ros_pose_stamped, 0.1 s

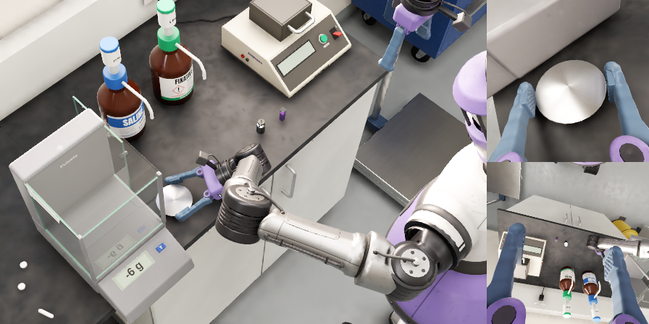R 308 10 510, 0 0 -100, 0 100 0, 100. L 590 377 21, 43 81 -39, 88 -47 0, 87. Camera -91 896 1541, 36 -40 -85, -71 -70 3
right_pose: {position: {x: 0.3084, y: 0.0103, z: 0.5099}, orientation: {x: 0.001, y: 1.000, z: 0.001, w: 0.000}}
right_gripper: {position: 0.1000}
left_pose: {position: {x: 0.5904, y: 0.3766, z: 0.0208}, orientation: {x: -0.715, y: -0.431, z: -0.472, w: 0.284}}
left_gripper: {position: 0.0874}

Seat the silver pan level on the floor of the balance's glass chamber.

right_pose: {position: {x: 0.3084, y: 0.0104, z: 0.5099}, orientation: {x: 0.001, y: 1.000, z: 0.001, w: 0.001}}
left_pose: {position: {x: 0.5905, y: 0.3766, z: 0.0209}, orientation: {x: -0.716, y: -0.430, z: -0.472, w: 0.284}}
left_gripper: {position: 0.0778}
